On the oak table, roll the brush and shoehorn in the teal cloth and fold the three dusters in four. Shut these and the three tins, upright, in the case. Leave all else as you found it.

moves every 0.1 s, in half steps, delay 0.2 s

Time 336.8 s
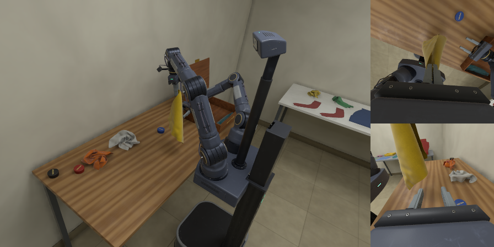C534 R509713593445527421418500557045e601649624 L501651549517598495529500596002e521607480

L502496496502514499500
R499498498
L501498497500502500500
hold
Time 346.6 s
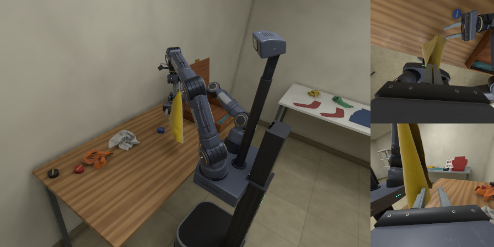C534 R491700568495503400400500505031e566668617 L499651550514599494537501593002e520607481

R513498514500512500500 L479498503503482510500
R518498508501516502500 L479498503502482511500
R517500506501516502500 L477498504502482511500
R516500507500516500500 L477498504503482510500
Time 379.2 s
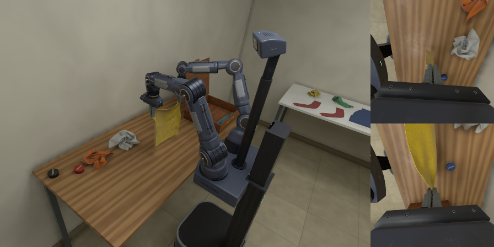C534 R505681585500600500418500557002e583611581 L468681531500600500417500556002e518606473

hold
hold
hold
hold
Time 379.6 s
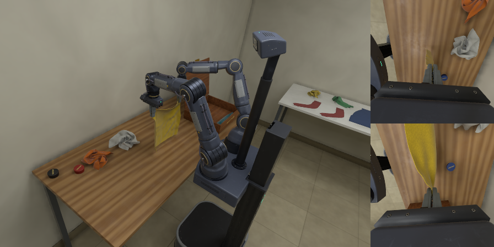C534 R505681585500600500418500557002e583611581 L468681531500600500417500556002e518606473

hold
hold
R499500503 L499500498495502503500
R496502505 L493500500491502505500
R495504507 L487502498489500509500
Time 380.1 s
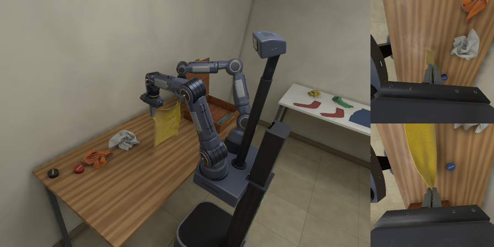C534 R505681585500600500418500557002e583611581 L468681531500600500417500556002e518606473

R493504508 L484502496485500511500
R491504508 L484504496484500512500
R491504508 L482502497484500512500e501506537
R492504509 L482502497484500512500
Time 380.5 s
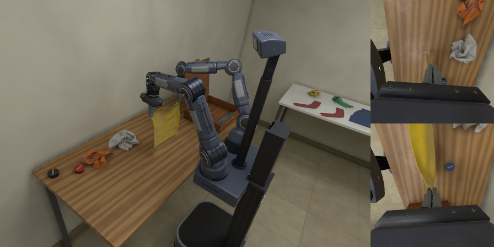C534 R503682586500600500418500557002e580613582 L465682531493599491418500557002e518607478

R492504509 L482502497484502512500
R492504509 L484502496484502512500
R493504508503500501500 L485502497484500509500
R497502506 L488500495488500507500
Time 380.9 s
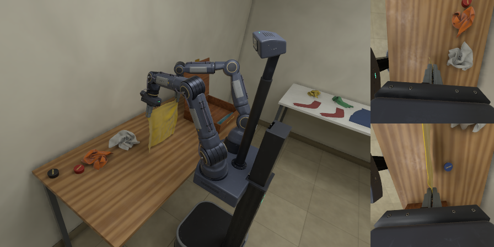C534 R501683588500600500418500557002e579614583 L461683531486597480418500557002e518608483

R499500505 L493500495492500507500
hold
L499500494498500501500
R504500502
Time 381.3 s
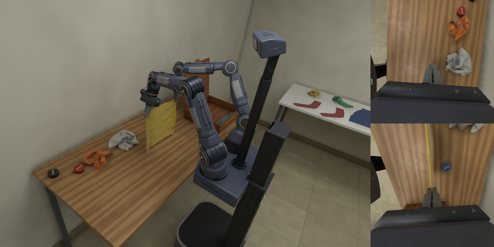C534 R499684589500600500418500557002e577614583 L458683531481594472418500558002e518610487

hold
L500498496
hold
hold
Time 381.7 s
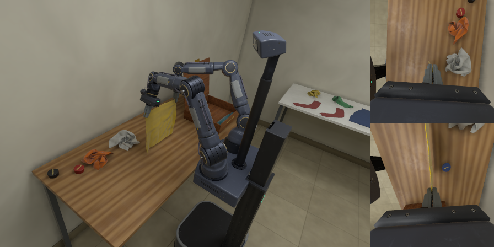C534 R499684589499600500418500557002e577615583 L458683531480594472418500558002e518610488

hold
hold
hold
hold
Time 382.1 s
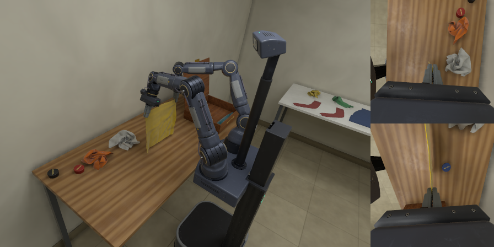C534 R499684589499600500418500557002e577615583 L458683531480594472418500558002e518610488

hold
R499506505 L496506500
R492514507 L492512507
R492520507501500497500 L492518507500498500500
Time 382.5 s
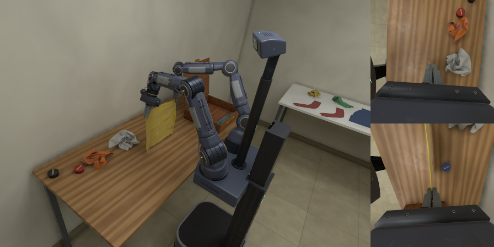C534 R499684589499600500418499557002e576615583 L458683531480594472418500558002e518610488

R497520502 L498520504
R507516496 L509518495
R519512489 L520514486
R528510481 L528510481
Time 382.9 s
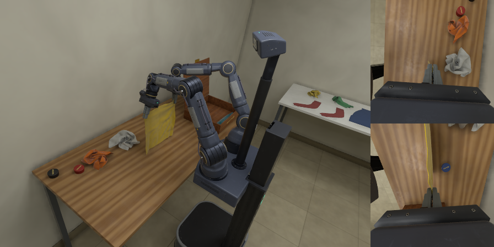C534 R497688590501600500418501557002e574616584 L457687532481594472418500557002e516611490

R534512478 L532510479
R534512478 L533512476
R530512480 L529514478
R527514482 L526516480
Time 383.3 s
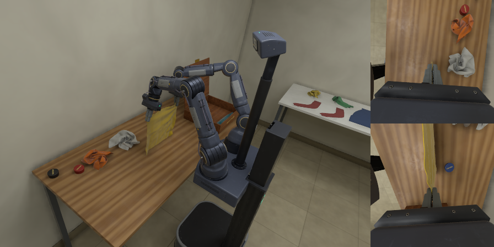C534 R502691587500600500418500557002e578614583 L462690529480594472418500557002e519609487

R525518483 L525516483
R523518484 L525518483
R524520486 L523520484
R524520486 L523520484
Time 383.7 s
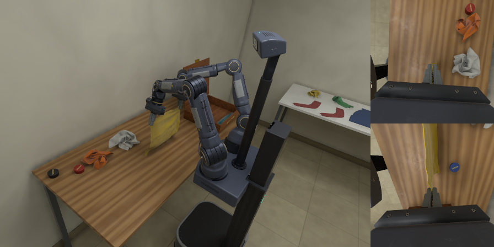C534 R507694583501600500418500557002e582612582 L467693525481594472418500557002e521607483

R524520486 L521520485
R523522484 L521522485
R521522485 L521522485
R521522488 L521522485
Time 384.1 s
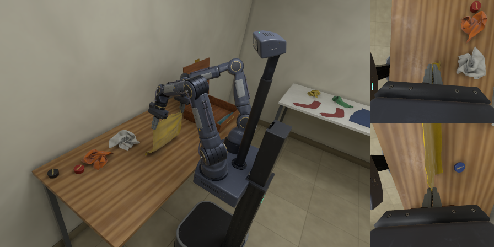C534 R512699580501600500418500557002e585611582 L472698522481594472418500557002e522606481

R522522487 L521522485
R522522487 L521522485
R523522484 L521522485
R521522485 L521522485
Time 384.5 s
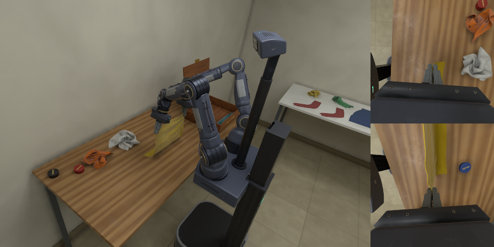C534 R516704577501600500418500557002e586610582 L476703519481594472418500557002e523606480

R522522487 L521522485
R522522487 L521522485
R521522485 L523522484
R521522485 L521522485
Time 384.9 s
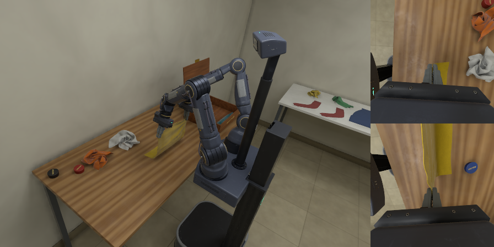C534 R520709574501600500418500557002e587610581 L480708516480594472418500557002e523605479

R524520486 L520520483
R522520487 L521522485
R521522485 L521522485
R521524485 L521522485
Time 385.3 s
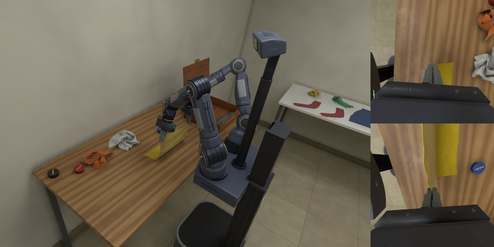C534 R525714571501600500418500557002e587609581 L484713513481594472418500557002e524605479

R522522487 L521522485
R521520488 L520520486
R519518489 L516518488
R514514492 L513514490
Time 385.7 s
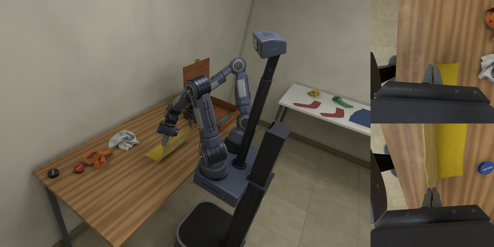C534 R529719568501600500418500557002e587609581 L489718510481594472418500557002e524605480

R510510494 L511510491
R507504496
hold
L502500499
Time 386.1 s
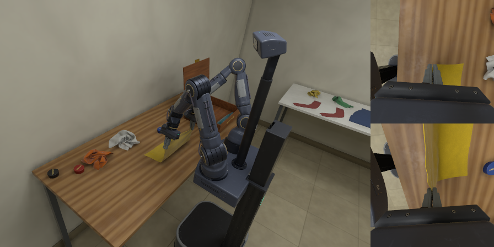C534 R531722567501600500418500557002e586609580 L491721509481594472418500557002e524605481

hold
hold
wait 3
R495502503499502498500 L495502503
R488506507 L488504507499498498500
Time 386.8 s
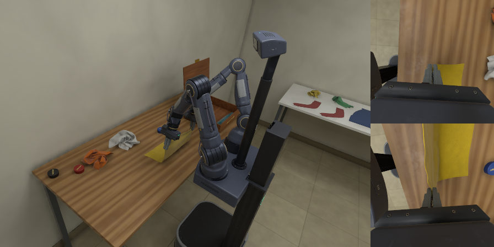C534 R532722566501600500418500557002e586609580 L492722509481594472418500557002e524605481

R480508514498500497500 L480508514495498496500
R477510516497498495500 L477510516495498496500
R475512517497500495500 L475512517497498495500
R475512517497500495500 L475512517497498495500
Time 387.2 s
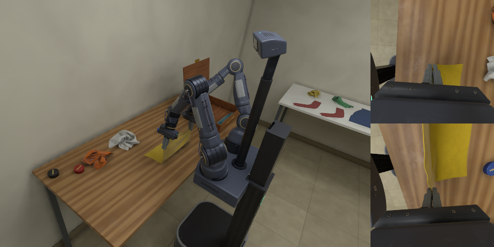C534 R528724568503600499418503557002e583611581 L488723511483594470417503556002e522607484

R475514517495500496500 L477514516497498495500
R477516516495500496500 L477514516497498495500
R479516515497500495500 L477516516497498495500
R479516515496500493500 L479518515497498495500e480524533
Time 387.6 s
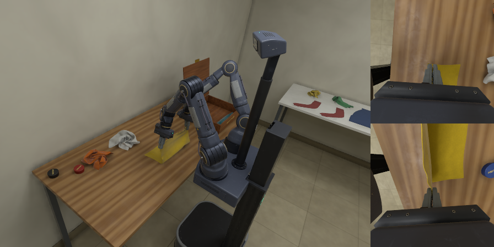C534 R522727573507600495418509557002e576616585 L482727515488594467416508554002e516612491

R479518515496500493500 L479518515496498493500
R479520515496500493500 L479518515494498494500
R479522515496500493500 L478522513494498494500
R480522514496500493500 L479522512496498493500
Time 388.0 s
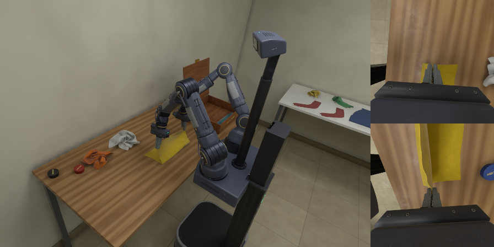C534 R518731576511599492419514557002e571621588 L478730518492593464416513552002e513616496

R480522514496500493500 L480522514496496493500
R482522513496500493500 L482524513497496495500
R482524513494500494500 L483524510497498495500
R484526512494500494500 L483524510496498493500
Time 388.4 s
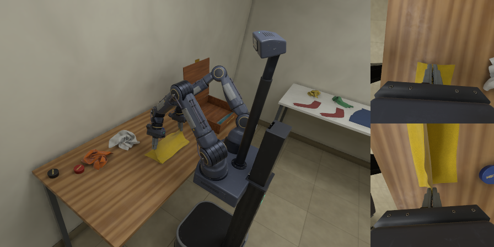C534 R513736579517598489420520556002e564627590 L473735521498592461415519550002e507622501

R485526511495500491500 L484526512496496493500
R485526511496500493500 L485528511494496494500
R485528511496500493500 L486528508494498494500
R487530510496500493500 L487528510496498493500
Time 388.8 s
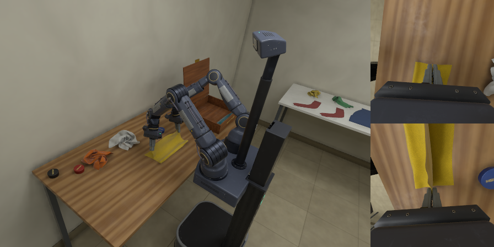C534 R509741582522596485421527555002e559635593 L469741524503591458415525547002e502630506

R489530509496500493500 L489528509497498495500
R491530508497500495500 L490530506497498495500
R491528505498500497500 L491530505498498497500
R493526504 L491526505499498498500
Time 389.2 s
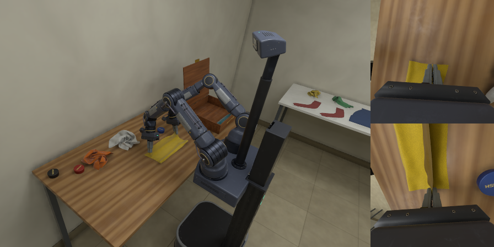C534 R506748584527595482423532555002e553643594 L466747526508589455416530545002e498638510

R495520503499500498500 L495520503
R499514503 L498514501
R500508500
hold
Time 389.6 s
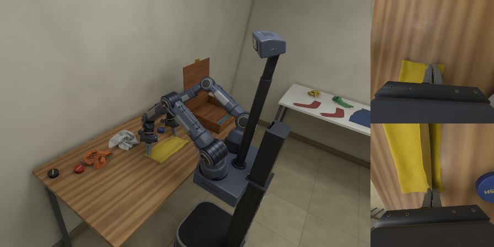C534 R504753585528594481423534554002e550649595 L465753527509588454416532544002e495644512

L500500500500500500500
hold
hold
R503498498500500500511 L501496497500500500511
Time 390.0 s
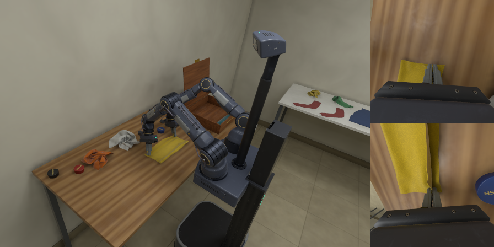C534 R504754585528594481423534554002e550650595 L465753528509588454416532544002e495645513

R503496498500500500522 L501494497500500500522
R502494499 L502494499
R502492499500500500524 L502490499500500500524
R497480502 L501482506
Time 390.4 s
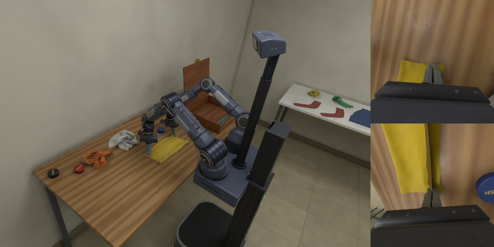C534 R504753585528594480423534554009e550650595 L464753527510588454416532544002e495645513

R493470504 L498472513500500500506
R491464508 L497468518
R491464508500500500504 L496466516
R488466507 L496468516
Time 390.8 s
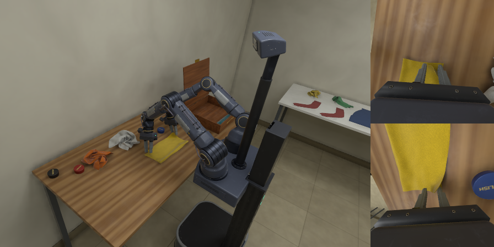C534 R503748586528594480423534554026e551648594 L464748530510588454416532544028e496643512

R490468503501502502503 L497468515502502499505
R498476492505512504500 L502476515504512495500
R506482478508522507503 L505480513508522491503
R509488472511528507500 L506484510511528487500
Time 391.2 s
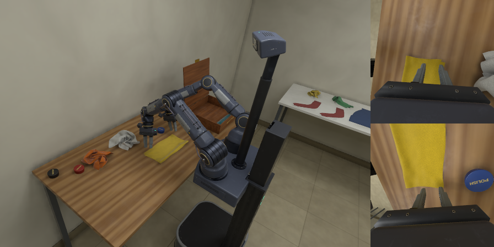C534 R501742587526594481425533557033e552645593 L463742533509589455418532547033e497641512

R508488470511530507503 L503486510513528486503
R506488471511530507500 L504486511513528486500
R507488473511530507504 L507484512511528487504
R509488472511530507500 L507484512511530487500
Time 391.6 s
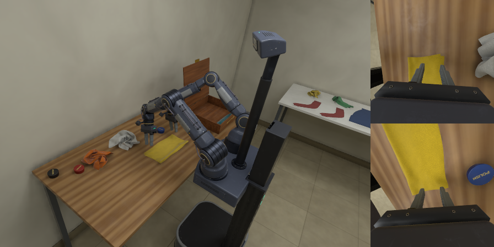C534 R502740581519597483436525572039e555638591 L464739536510591460431535563039e496639509

R510488473511530507503 L506484510511528487503
R507488473511530507500 L506484510513528486500
R509486472511530507503 L507484512513528486500
R509486472511528507500 L507484512514528487500
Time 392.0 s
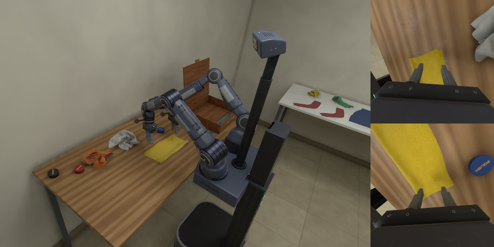C534 R503738576510599489453515587046e558630586 L465736538511593465450536579046e495637506

R509488472511530507503 L507484512512530489506
R507488473511530507500 L506484510511528487500
R507488473511530507500 L507486512511528487500
R507494473509528508500 L510494513512528489500
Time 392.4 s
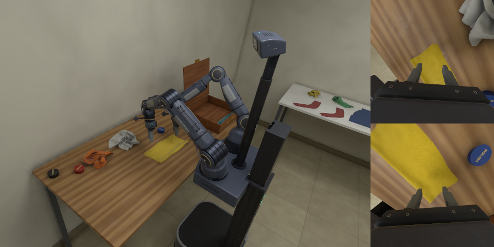C534 R505735570503600495472505596052e560624578 L466733541513595471472532590052e494636502

R505502472505528509500 L515504514511530491500
R502506471502530511500 L518508515509530492500
R502506471501530509500 L518510515509528492500
R502504471501530509500 L518510515511528491500
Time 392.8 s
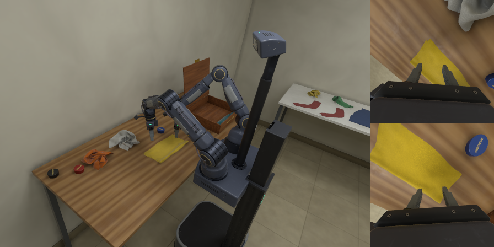C534 R505735564496600501494499600052e561619569 L468732544515596475495526596052e492636500

R501504469503530510500 L518510515511528491500
R501506469503530510500 L516508516512528493500
R502506471502528511500 L516508516510530494500
R501506474502530511500 L518508515509530492500
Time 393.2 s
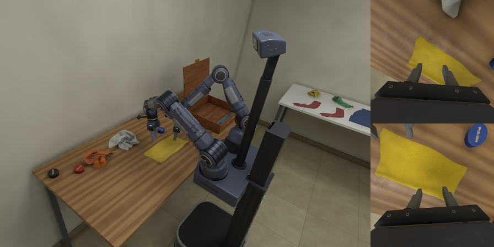C534 R505736558490599504517497599052e561617561 L471735547517596479517518597052e491637499

R503506473503530510500 L518508515511530491500
R502504471502530508500 L518508515512528493500
R502504471501530509500 L518508515510528494500
R503506473502530511500 L519508517509530492500
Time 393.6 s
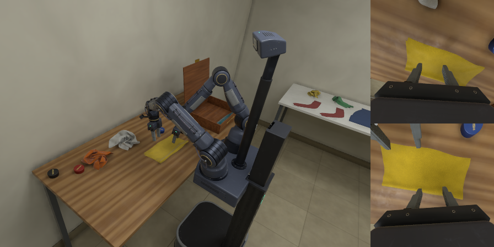C534 R505738551484598509540498592052e560616547 L475737551518597483541508591052e489639499

R504504475503526510500 L515508514509526492500
R503502482501516506500 L509504508507516496500
hold
hold
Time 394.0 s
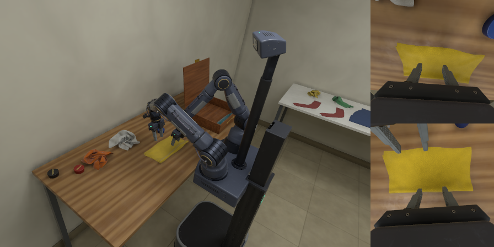C534 R505739547480597514556500583052e560616538 L478739554520597486556501583052e488641499

R501500502500500500500
R500500500500500500503 L503500501
R500506500 L505508501
R500516500 L509516504
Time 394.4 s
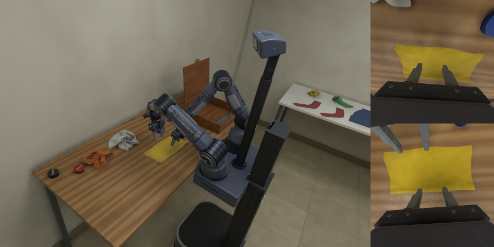C534 R505739546480597514557500582052e560617536 L478739554520597486557500582052e488641499

R497526499 L514526508
R496532498500500500503 L515532510
R496536498 L515534510
R494536497 L517536509e501520522
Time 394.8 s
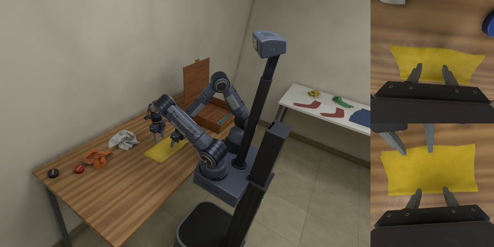C534 R504743546480597514557500582055e558619536 L480743555520597486557500582052e488643500

R495530499 L515532510e504516523
R497526499500500500500 L515528510e501518518
R497522499 L512522509
R497516499 L509514504
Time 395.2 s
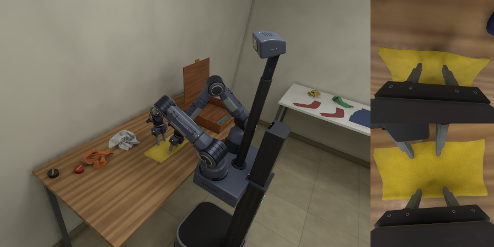C534 R502751546480597514557500582055e552624534 L482751557520597486557500582052e488647504

L505506501
R502500499500500500497
R502498499500500500509
hold
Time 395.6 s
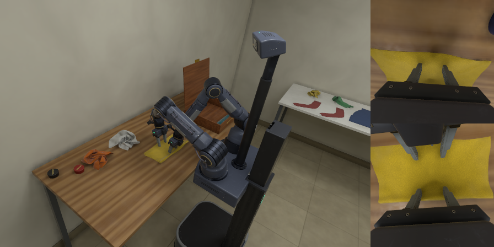C534 R502754546480597514557500582055e550627533 L484754558520597486557500582052e488649506

hold
hold
hold
hold
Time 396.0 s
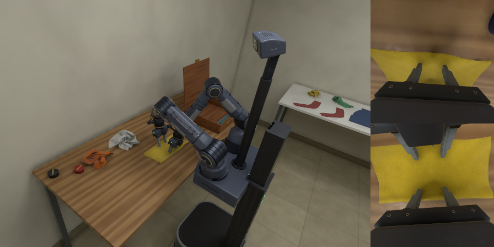C534 R502754546481597514557500582054e550627533 L484754558520597486557500582052e488649506

hold
R503498501
R504498502
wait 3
R502500499 L502500499
R500502500 L502504499
R501504502 L503506498
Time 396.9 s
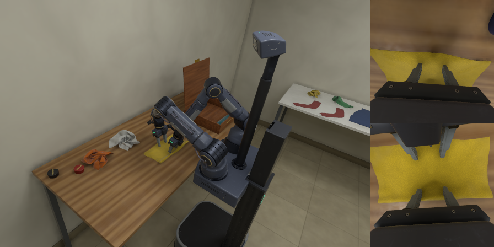C534 R502754546481597514557500582054e550627534 L484754558520597486557500582052e488649506

R501504502 L504506500
R503504501 L504506500
R502504499 L503506498
R502506499500500500493 L505508497500500500495
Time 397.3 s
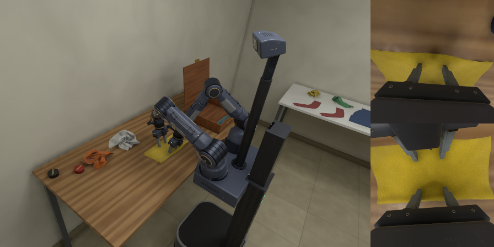C534 R502755546480597514557500582054e549628534 L484755558520597486557500582052e488650506

R502506499
R504506500500500500490 L507506496499500498490
R506506499500500500490 L509504495499500498490
R505506497500500500490 L509504495499500498490
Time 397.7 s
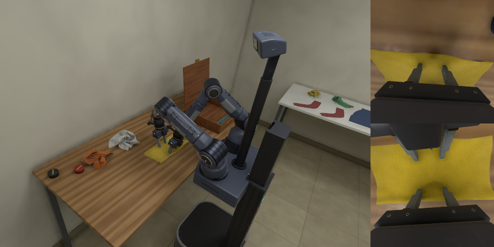C534 R502755546480597514557500582054e549628534 L484755558520597487557500582043e488650506

R507506496500500500490
R508506498500500500490 L507506496500500500494
R510506497500500500490 L509504495
R508506498499500498490 L509504495499500498492
